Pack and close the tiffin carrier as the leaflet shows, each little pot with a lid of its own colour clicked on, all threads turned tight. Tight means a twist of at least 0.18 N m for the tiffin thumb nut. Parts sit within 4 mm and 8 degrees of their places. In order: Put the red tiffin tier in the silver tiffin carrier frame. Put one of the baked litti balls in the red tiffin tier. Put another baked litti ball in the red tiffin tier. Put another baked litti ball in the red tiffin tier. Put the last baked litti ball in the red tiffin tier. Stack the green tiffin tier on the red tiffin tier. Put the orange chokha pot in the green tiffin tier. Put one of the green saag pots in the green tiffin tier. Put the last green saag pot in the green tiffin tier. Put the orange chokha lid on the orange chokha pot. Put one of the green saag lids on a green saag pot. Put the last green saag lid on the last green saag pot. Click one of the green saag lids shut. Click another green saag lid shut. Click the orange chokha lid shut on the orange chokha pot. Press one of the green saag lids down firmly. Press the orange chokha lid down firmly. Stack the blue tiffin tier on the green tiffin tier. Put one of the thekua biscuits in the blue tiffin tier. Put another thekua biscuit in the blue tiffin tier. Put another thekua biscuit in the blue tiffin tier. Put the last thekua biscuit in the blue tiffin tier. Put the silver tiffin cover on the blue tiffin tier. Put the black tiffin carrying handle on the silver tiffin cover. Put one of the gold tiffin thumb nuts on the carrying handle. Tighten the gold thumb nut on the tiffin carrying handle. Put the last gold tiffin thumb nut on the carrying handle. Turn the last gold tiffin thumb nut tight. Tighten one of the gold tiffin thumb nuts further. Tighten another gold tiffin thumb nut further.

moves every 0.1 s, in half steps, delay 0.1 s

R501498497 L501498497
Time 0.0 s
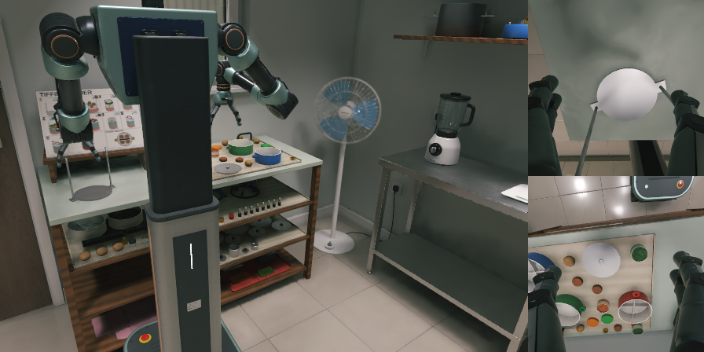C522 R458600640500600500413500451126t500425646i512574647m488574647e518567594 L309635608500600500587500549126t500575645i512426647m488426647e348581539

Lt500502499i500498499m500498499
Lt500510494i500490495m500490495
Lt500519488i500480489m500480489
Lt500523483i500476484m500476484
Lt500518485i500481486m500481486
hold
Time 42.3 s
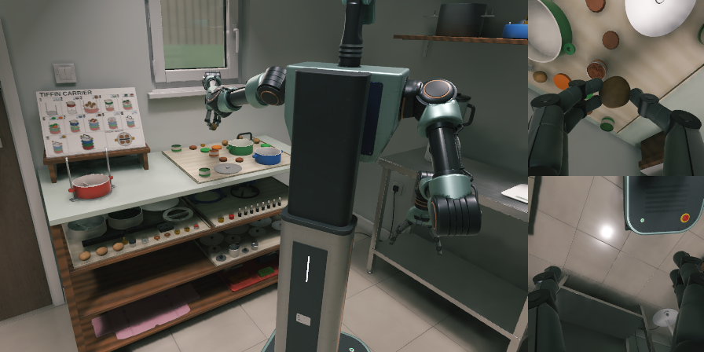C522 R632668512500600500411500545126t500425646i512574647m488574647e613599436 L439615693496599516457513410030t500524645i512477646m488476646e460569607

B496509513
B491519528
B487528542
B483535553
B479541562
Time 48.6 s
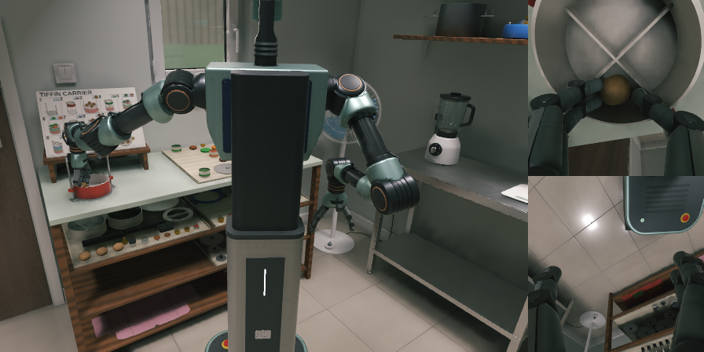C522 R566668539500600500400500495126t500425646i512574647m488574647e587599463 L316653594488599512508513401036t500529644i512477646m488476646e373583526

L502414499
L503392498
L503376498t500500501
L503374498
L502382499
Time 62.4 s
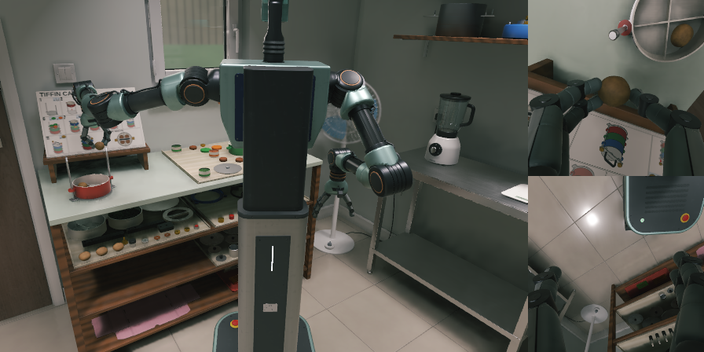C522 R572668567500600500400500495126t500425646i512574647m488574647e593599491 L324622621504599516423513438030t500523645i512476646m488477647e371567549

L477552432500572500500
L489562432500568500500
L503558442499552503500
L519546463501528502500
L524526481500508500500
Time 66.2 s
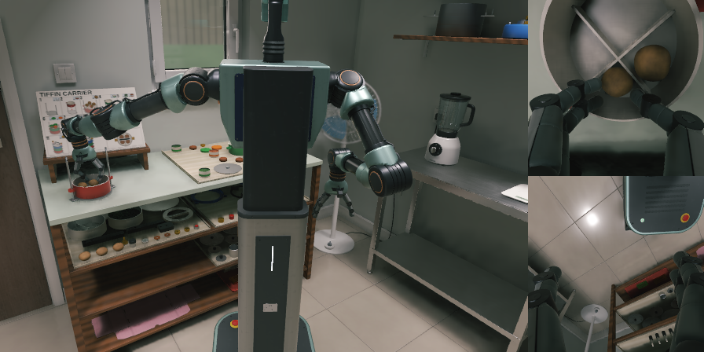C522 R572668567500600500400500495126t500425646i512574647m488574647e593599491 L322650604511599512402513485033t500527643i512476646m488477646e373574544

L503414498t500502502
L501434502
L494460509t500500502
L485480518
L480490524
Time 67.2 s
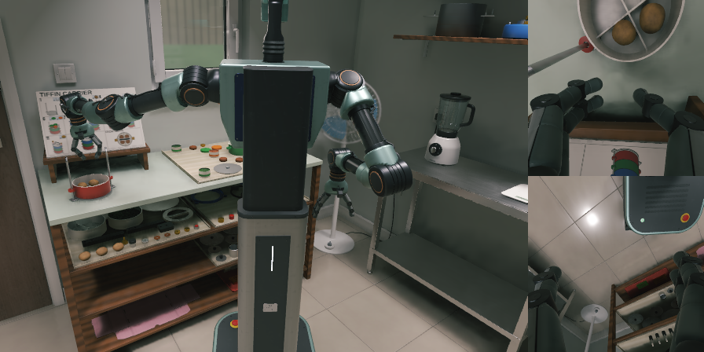C522 R572668567500600500400500495126t500425646i512574647m488574647e593599491 L319631618508599513407513466035t500529645i512476646m488477646e374571557

L557460533498436501500
L567460525501436502500
L575462523501434502500
L575462520502434499500
L579462518503432498500
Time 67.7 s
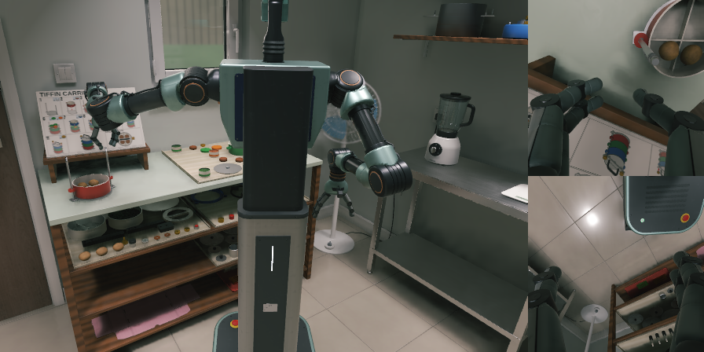C522 R572668567500600500400500495126t500425646i512574647m488574647e593599491 L335621626497599513443509418035t500529645i512476646m488477646e372569548

L577466514506436499500
L565472510506448499500
L547478504503464498500
L524488502502482499500
hold
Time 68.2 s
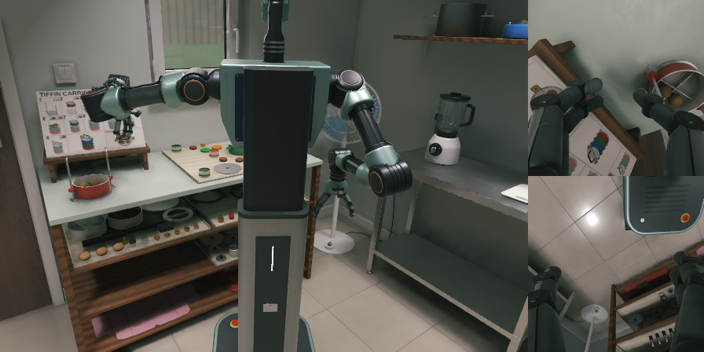C522 R572668567500600500400500495126t500425646i512574647m488574647e593599491 L351614629491599514486513402035t500529645i512476646m488477646e369562543

hold
hold
hold
hold
B503498498
B509495494
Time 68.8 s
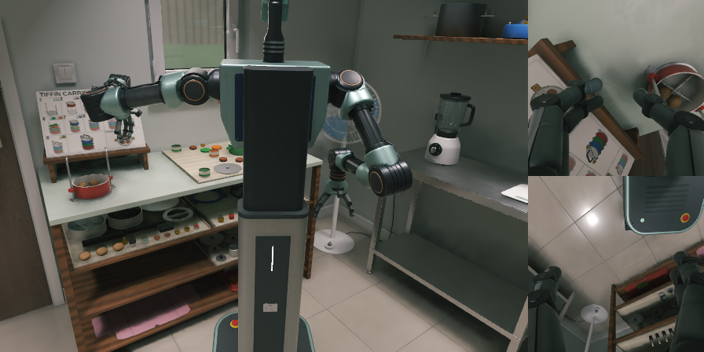C522 R572668567500600500400500495126t500425646i512574647m488574647e593599491 L351614629491599514486513402035t500529645i512476646m488477646e369562543

B517491488
B525487482
B533483477
B539480473
B545477469
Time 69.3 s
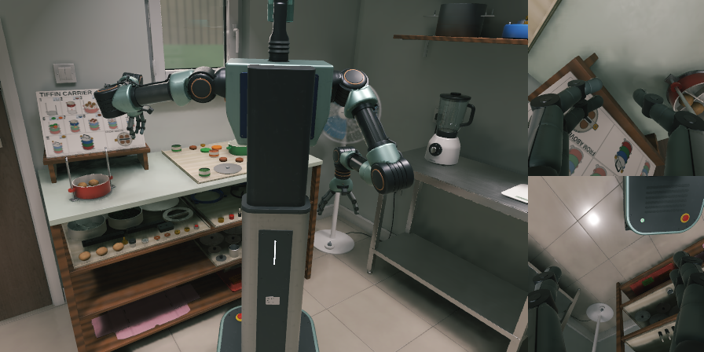C522 R579668574500600500400500500126t500425646i512574647m488574647e597599497 L362614648492599515481513403035t500529645i512476646m488477646e375561561

B550473465
B554470461
B557468459
B558469459
B560467457
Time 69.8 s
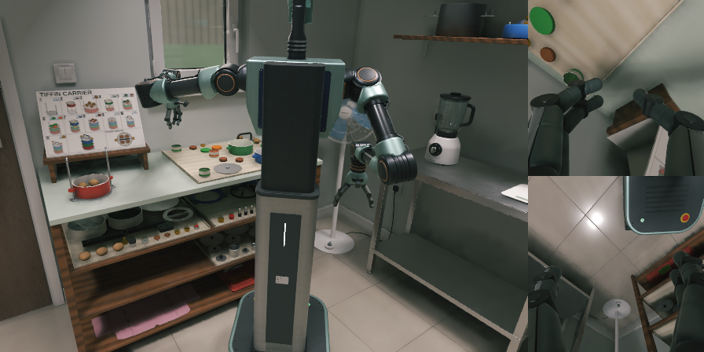C522 R600668592500600500401500514126t500425646i512574647m488574647e607599513 L395614695494599516468513406035t500529645i512476646m488477646e396561606

B561466455
B561466456
B559468458
B556469460
B553471462
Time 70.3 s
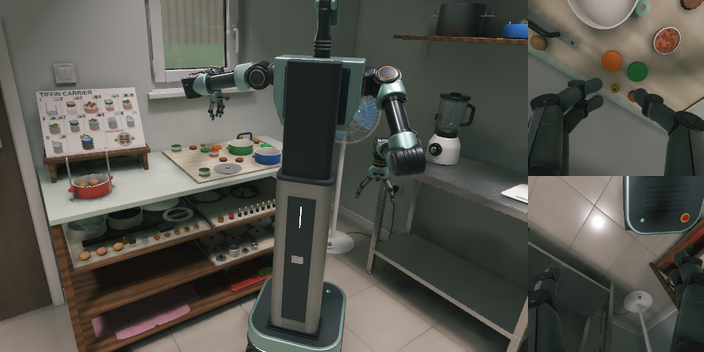C522 R628668609500600500405500530126t500425646i512574647m488574647e621599530 L443614744496599516453513413035t500529645i512476646m488477646e429562657

B548474465
B543477469
B538480473
B532484478
B525487482
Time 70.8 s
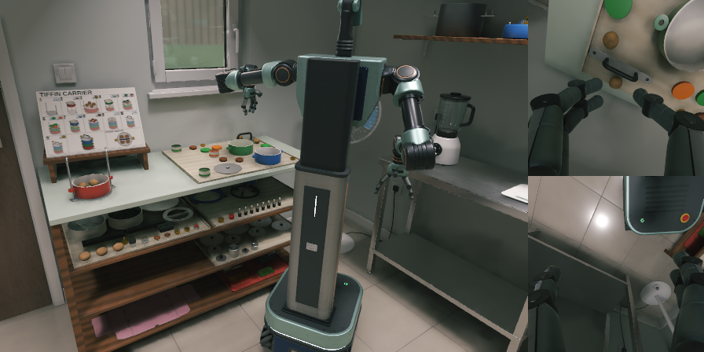C522 R651668619500600500409500542126t500425646i512574647m488574647e634599542 L484614777498599517442513419035t500529645i512476646m488477646e460561691

B517491487
B509495493
hold
hold
hold
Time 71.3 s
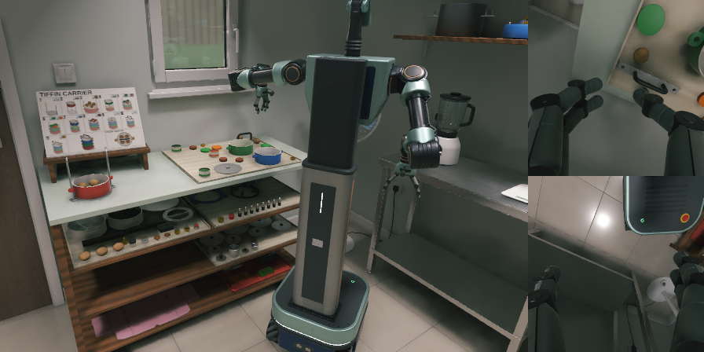C522 R659668621500600500411500546126t500425646i512574647m488574647e639598545 L499614786499599517439513422035t500529645i512476646m488477646e470561701

hold
hold
hold
hold
hold
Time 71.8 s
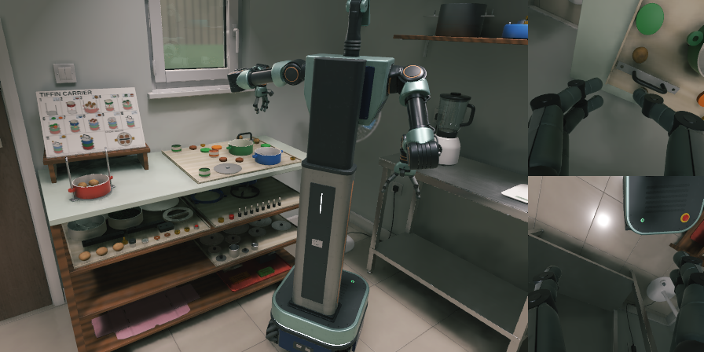C522 R659668621500600500411500546126t500425646i512574647m488574647e639599545 L498614786499599517439513422035t500529645i512476646m488477646e470562701

L486510499t500502500i500494500m500493500
L467526504t500506500i500490500m500489500
L448544506
L434556507i500494500
L425564508m500497500
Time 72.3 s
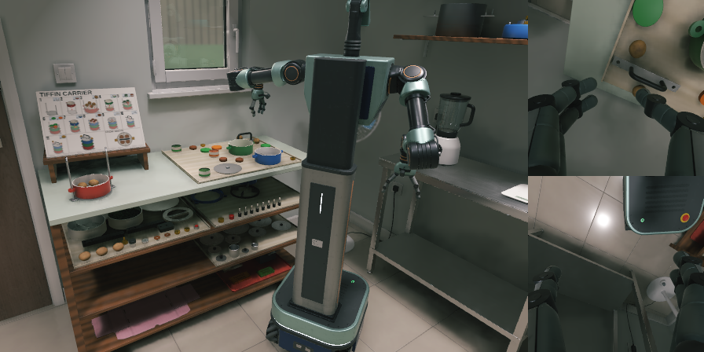C522 R659668621500600500411500546126t500425646i512574647m488574647e639599545 L492620786499599517439513422047t500533645i512469646m488469647e469560700

L424566509
L426564510
L433556510
L450542507501498502500
L467528504
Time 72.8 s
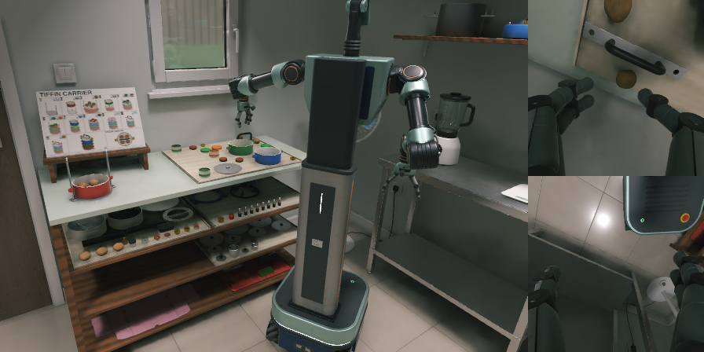C522 R659668621500600500411500546126t500425646i512574647m488574647e639599545 L471638789500599517439513422051t500535645i512466646m488466646e473571700

L484512500
hold
hold
L501496497500500500500
hold
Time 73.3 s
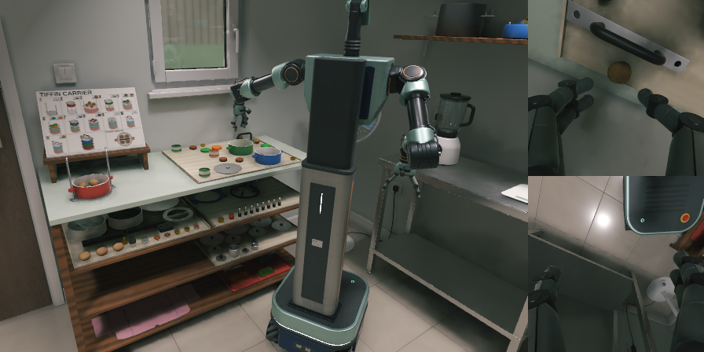C522 R659668621500600500411500546126t500425646i512574647m488574647e639599545 L467642790499599517440513421051t500535645i512466646m488466646e475574701

L502500499
L503514501
L503532498
L503548498
L502554499
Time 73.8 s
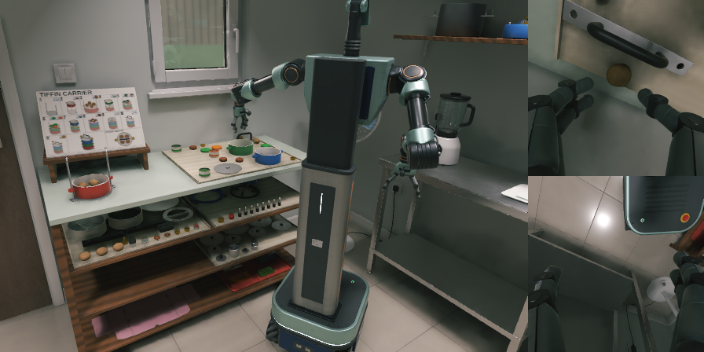C522 R659668621500600500411500546126t500425646i512574647m488574647e639599545 L467647790500599517440513421051t500535645i512466646m488466646e478578702

L502548499
L502532499
L502514499
hold
hold
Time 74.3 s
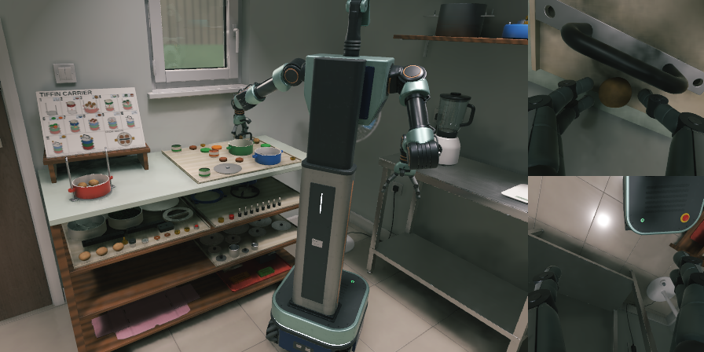C522 R659668621500600500411500546126t500425646i512574647m488574647e639599545 L467657790500599517440513421051t500535645i512466646m488466646e482583704

hold
L501498497
Lt500496500i500504500m500504500
Lt500488500i500512500m500512500
hold
Lt500489500i500512500m500512500
Lt500498499i500501499m500502499
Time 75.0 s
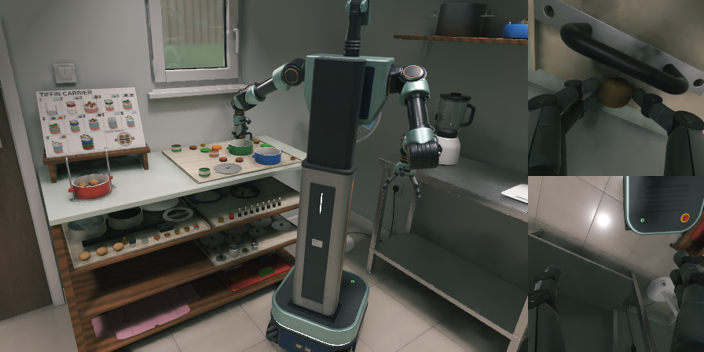C522 R659668621500600500411500546126t500425646i512574647m488574647e639599545 L467657790500599517440513421034t500526645i512475646m488474647e482583704

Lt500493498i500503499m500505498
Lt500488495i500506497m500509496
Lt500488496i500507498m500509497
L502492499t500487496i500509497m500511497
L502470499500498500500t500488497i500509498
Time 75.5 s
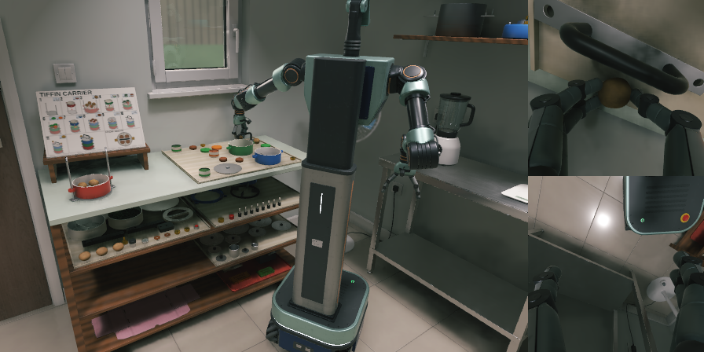C522 R659668621500600500411500546126t500425646i512574647m488574647e639599545 L467657790500599517440513421030t500524645i512477646m488476646e482583704

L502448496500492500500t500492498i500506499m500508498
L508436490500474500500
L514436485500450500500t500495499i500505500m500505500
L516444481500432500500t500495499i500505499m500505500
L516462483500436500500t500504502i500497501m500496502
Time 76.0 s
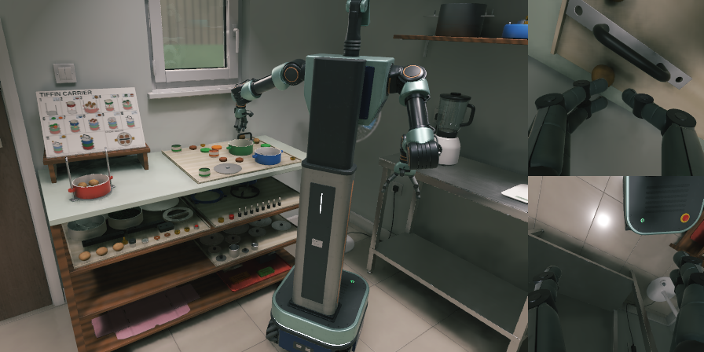C522 R659668621500600500411500546126t500425646i512574647m488574647e639599545 L468645789496599516457513411015t500515643i512483645m488484644e475576700

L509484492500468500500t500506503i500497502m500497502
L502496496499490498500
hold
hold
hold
